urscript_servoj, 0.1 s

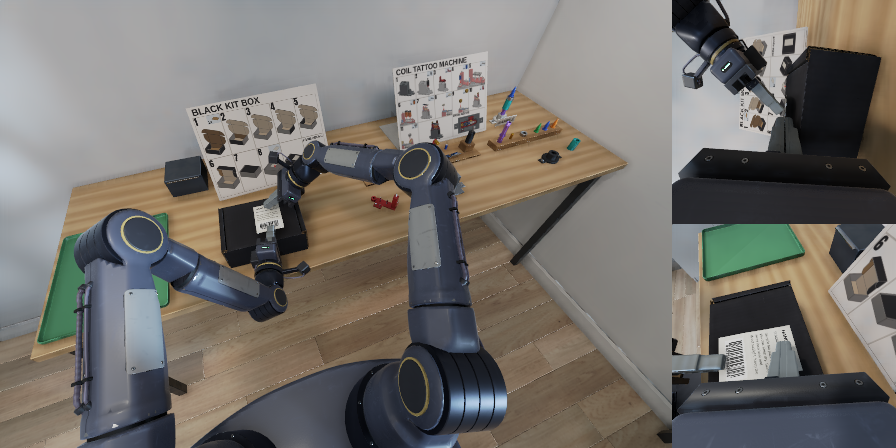R joints 15 67 31 60 -5 47 100, 664 -49 103, 17 69 -71, 97 -24 0, 0. L joints -9 76 13 108 3 -85 59, 569 -34 96, 97 -24 -9, -9 1 -100, 0. Torso joints 538. Base. Camera 45 -28 746, 58 -22 -78, -36 -93 0
servoj([0.2647, 1.1769, 0.5346, 1.0464, -0.0834, 0.8200, 1.7515]) # right
rq_move(255) # right
servoj([-0.1562, 1.3301, 0.2201, 1.8827, 0.0439, -1.4766, 1.0220]) # left
rq_move(255) # left
set_torso([0.538])
set_base([0.000, 0.000, 0.0000])

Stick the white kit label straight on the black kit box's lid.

servoj([0.2683, 1.1943, 0.5325, 1.0419, -0.0859, 0.8107, 1.7418]) # right
servoj([-0.1564, 1.3294, 0.2203, 1.8822, 0.0446, -1.4742, 1.0217]) # left
set_base([0.000, 0.000, 0.0001])
